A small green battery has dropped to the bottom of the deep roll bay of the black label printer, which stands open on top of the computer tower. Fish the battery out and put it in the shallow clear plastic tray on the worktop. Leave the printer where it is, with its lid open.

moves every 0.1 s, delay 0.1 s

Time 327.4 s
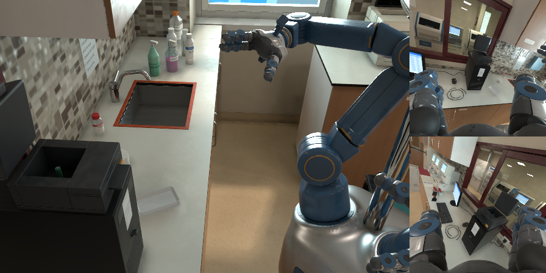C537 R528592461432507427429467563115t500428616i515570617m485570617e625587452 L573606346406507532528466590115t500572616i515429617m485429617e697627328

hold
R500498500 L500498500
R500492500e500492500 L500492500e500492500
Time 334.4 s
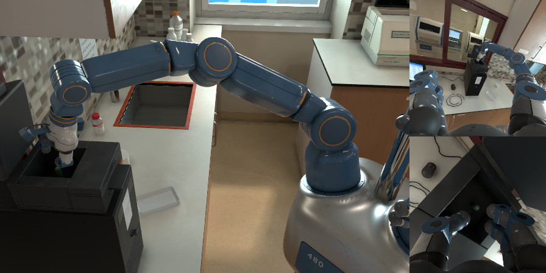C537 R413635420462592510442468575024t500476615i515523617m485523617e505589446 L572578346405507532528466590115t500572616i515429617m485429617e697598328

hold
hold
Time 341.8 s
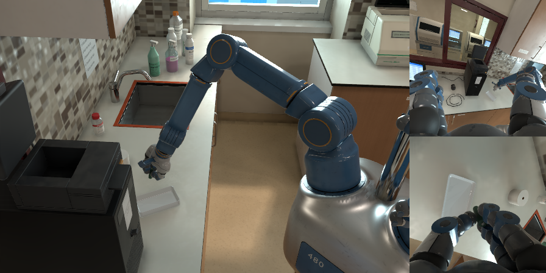C537 R455720495464591519443462573000t500487615i516509619m484510619e517603494 L573577346405507532528466590115t500572616i515429617m485429617e698598328

R498546500494500488500
R500537499495500490500
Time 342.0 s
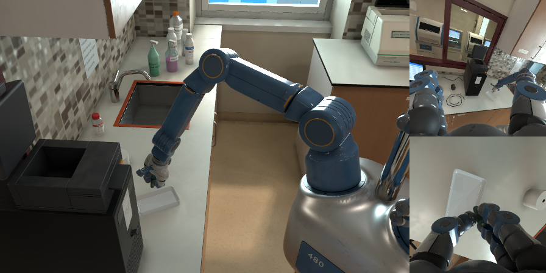C537 R454731495473595516439471574000t500487615i516509619m484510619e512612490 L573577346406507532528466590115t500572616i515429617m485429617e698598328

R502525500497500493500
R501512500498500496500
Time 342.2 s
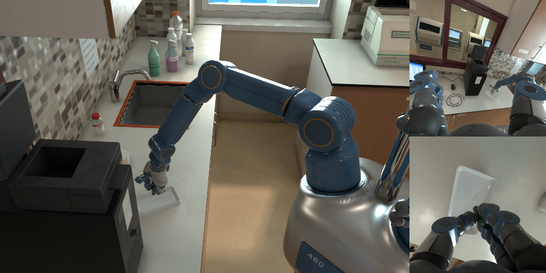C537 R454738495480597512438478575000t500487615i516509619m484510619e511622492 L573577346406507532528466590115t500572616i515429617m485429617e697598328

hold
hold
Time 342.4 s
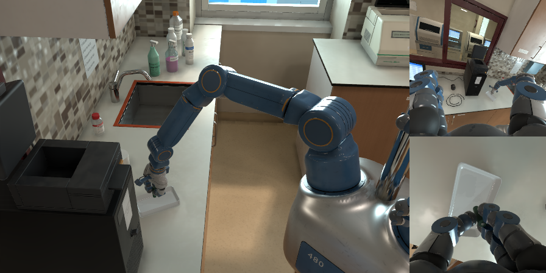C537 R454740495482598511437480575000t500487615i516509619m484510619e511626493 L573577347406507532528466590115t500572616i515429617m485429617e697598328

hold
R501508500501499500500
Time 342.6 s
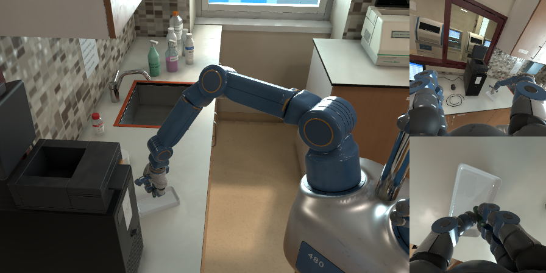C537 R454740495482598511437480575000t500487615i516509619m484510619e512626493 L573577346406507532528466590115t500572616i515429617m485429617e697598328

R502516500501499499500
R502517500
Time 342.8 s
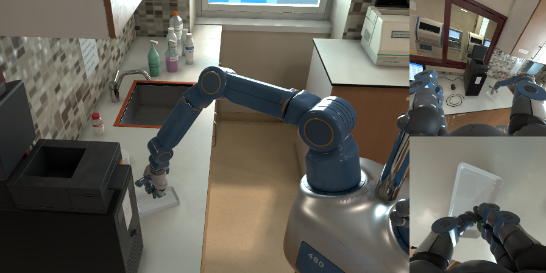C537 R455743495483598512437480575000t500487615i516509619m484510619e511627492 L573577346406507532528466590115t500572616i515429617m485429617e697598328

R501513500501500499500
R501511500
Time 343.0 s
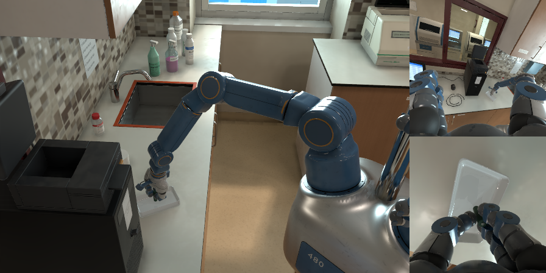C537 R455746495483598512436480575000t500487615i516509619m484510619e511630492 L573577346406507532528466590115t500572616i515429617m485429617e697598328

R501509500500500499500m501499500
Rt500498500i499502500m501502500
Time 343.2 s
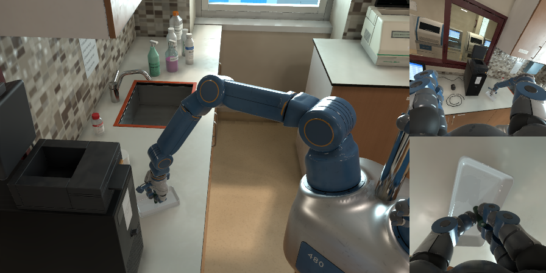C537 R455748495484598512436480574000t500487615i516509619m484510619e510633491 L573577346406507532528466590115t500572616i515429617m485429617e697598328

Rt500493500i499509501m501508500
Rt500490501i499513500m501509498
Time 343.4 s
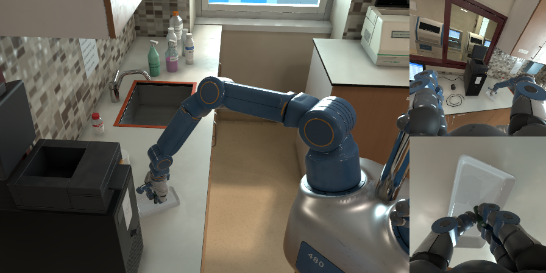C537 R455749495485598512436481574001t500487615i516510619m484510619e510634491 L573577346406507532528466590115t500572616i515429617m485429617e697598328

Rt500490501m501513499
Ri499512500m501512499
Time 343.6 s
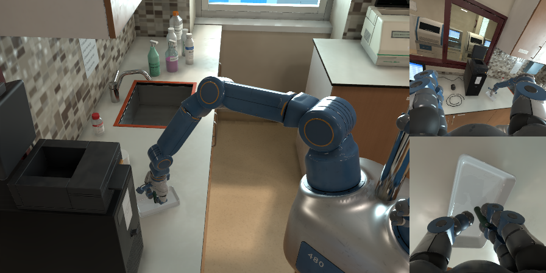C537 R455749495485598512436481574012t500481616i516516619m484514618e510634491 L573577346406507532528466590115t500572616i515429617m485429617e697598328

Ri499509498m501511499
R500500500i500504499m500504500
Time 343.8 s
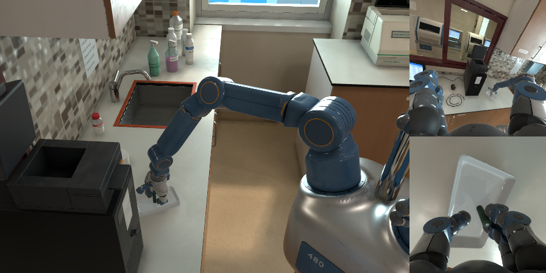C537 R455749495485598512436481574022t500477616i515521619m485521617e510634491 L573577346406507532528466590115t500572616i515429617m485429617e697598328

Ri500500499m500501500
hold
hold
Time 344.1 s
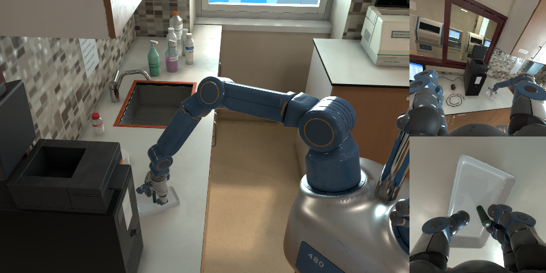C537 R455749495485598512436481574026t500476616i515524617m485524617e510634491 L573577346406507532528466590115t500572616i515429617m485429617e697598328

R500491500t500494500i500505500m500505500
R501480500t500489500i500510500m500510500
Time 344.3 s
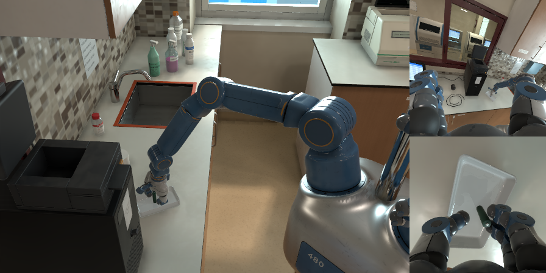C537 R455749495485598512436481574025t500476616i515523617m485524617e510634491 L573577346406507532528466590115t500572616i515429617m485429617e697598328

R503468499503500505500e500460499
R507461497505501509500e496448490
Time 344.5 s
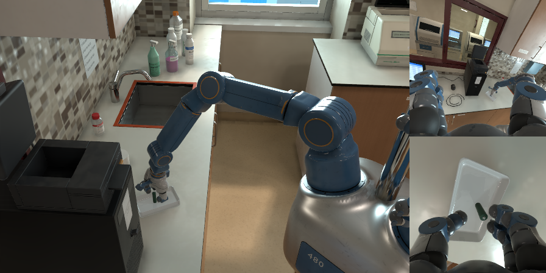C537 R455743495483598513436479574035t500470616i515528617m485528617e510630491 L573577346406507532528466590115t500572616i515429617m485429617e697598328

R512463494504500509500e499451490
R516471493503500508500e509465503
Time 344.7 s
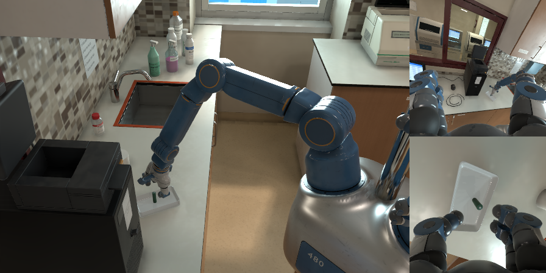C537 R457734494476596517438472573044t500466616i515532617m485532617e510619489 L573577347406507532528466590115t500572616i515429617m485429617e697598328

R516475494503501508500e519478518
R517472494504501509500e525481524
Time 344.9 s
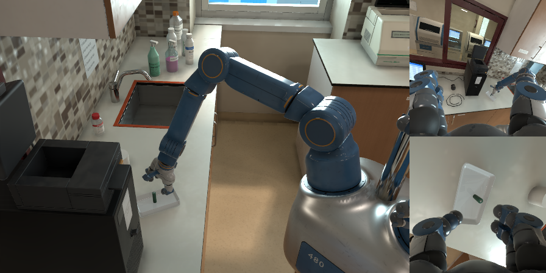C537 R461729492470594519440466573046t500465616i515533617m485533617e511611489 L573578346406507532528466590115t500572616i515429617m485429617e697598328

R519467493505500511500e527478522
R516470492504499511500
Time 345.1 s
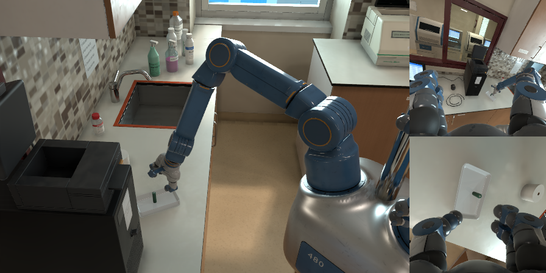C537 R465722491464591522443460572046t500465616i515533617m485533617e517606495 L573577347406507532528466590115t500572616i515429617m485429617e697598328

R511479493503500508500
R506489496502500504500e510496508
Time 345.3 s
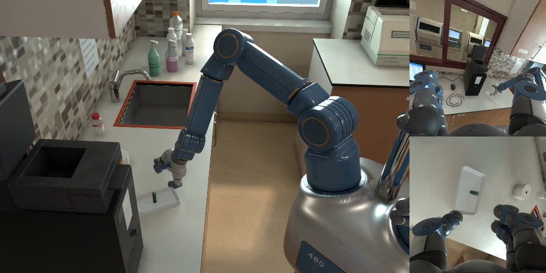C537 R468716489456587524446454570046t500465616i515533617m485533617e522602499 L573577347406507532528466590115t500572616i515429617m485429617e697598328

hold
R500500502
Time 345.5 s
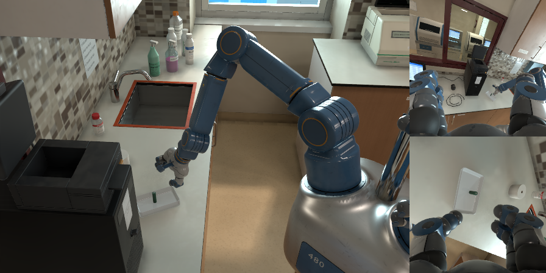C537 R469714489455586525447452570046t500465616i515533617m485533617e524601500 L573577346406507532528466590115t500572616i515429617m485429617e697598328

hold
hold
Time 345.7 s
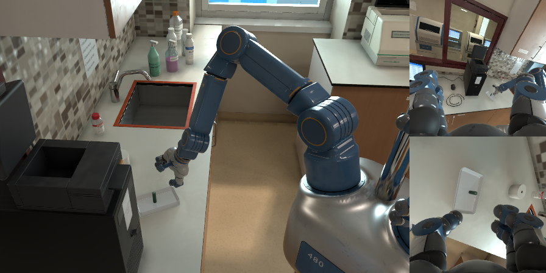C537 R469714489455586525447452570046t500465616i515533617m485533617e524601501 L573577347406507532528466590115t500572616i515429617m485429617e697598328

hold
hold
